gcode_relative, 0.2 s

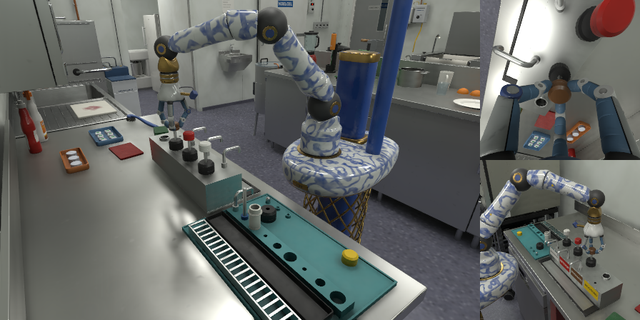R 445 -346 1088, 1 0 -100, 98 -19 1, 27, tips 0 -22 144, 18 11 144, -18 11 144. Base. Camera 993 511 1429, -64 -63 -43, -70 72 -1

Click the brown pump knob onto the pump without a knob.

G91 G1 X0.3 Y-0.2 Z-4.2 A0.0 B0.0 C0.0 S32.0
M100 (index) -1.2 0.9 -0.5
M100 (middle) -0.2 -0.5 1.9
